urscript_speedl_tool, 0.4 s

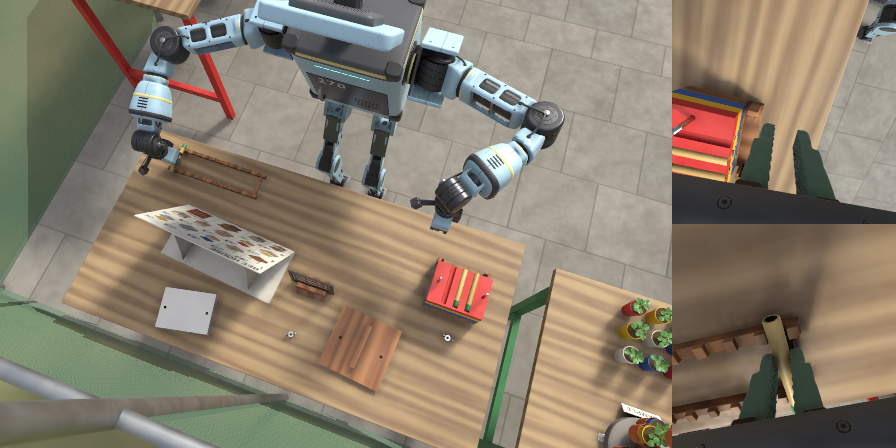R -630 1511 784, 7 98 18, -94 0 35, 14. L 258 1316 466, -1 100 -1, 34 1 94, 20. Base. Camera 1540, -3 94 33, 100 3 0

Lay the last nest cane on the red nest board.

speedl(in_tool([-0.003, 0.000, -0.017, 0.00, 0.00, 0.00]), a=5) # right
rq_move(255) # right
speedl(in_tool([0.000, 0.000, 0.000, 0.00, 0.00, 0.00]), a=5) # left
rq_move(209) # left
set_base([0.000, 0.000, 0.000])
